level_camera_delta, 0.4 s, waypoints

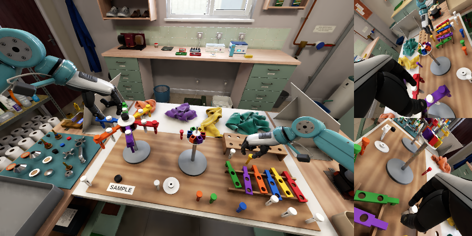R 311 485 323, 0 100 0, -89 0 45, 12, tips 15 28 124, 15 65 125, 6 44 75. L -213 259 321, 0 100 0, -91 0 -42, 20, tips 15 -22 125, 15 -71 125, 6 -44 74. Base. Head 8 41. Camera 630, 0 65 76, 100 0 0

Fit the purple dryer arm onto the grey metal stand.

R513587490499472500501t500500500i500501500m500500500 L500500500500500500500t500500500i500499500m500500500 B500500500
